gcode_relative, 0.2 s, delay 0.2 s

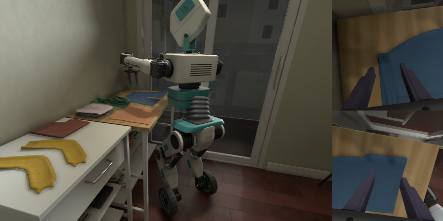R 551 -64 861, 0 0 -100, -67 -74 0, 54. L 671 172 861, 20 -18 -96, -67 -74 0, 54. Base. Camera -844 703 1163, 81 -48 -34, -50 -86 3

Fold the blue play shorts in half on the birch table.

T1 G91 G1 X4.6 Y-6.7 Z-18.4 A0.0 B0.0 C-0.5 S53.9
T2 G91 G1 X5.0 Y-9.0 Z-17.3 A0.4 B-0.2 C-0.9 S54.0
